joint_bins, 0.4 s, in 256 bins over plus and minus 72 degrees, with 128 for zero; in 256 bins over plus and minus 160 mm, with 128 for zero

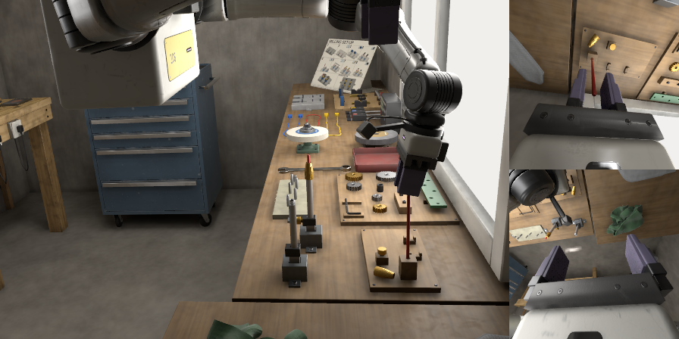R joints 101 41 -84 119 104 -98 80, 424 -146 488, 0 0 -100, 0 -100 0, 94. L joints 89 3 -118 77 108 -66 68, 493 -41 206, -20 1 -98, 0 100 1, 26. Torso joints 671. Camera 327 -931 555, -12 94 -33, 99 10 -7

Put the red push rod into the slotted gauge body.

128 128 128 128 128 128 128 255 128 128 128 128 128 128 128 6 128
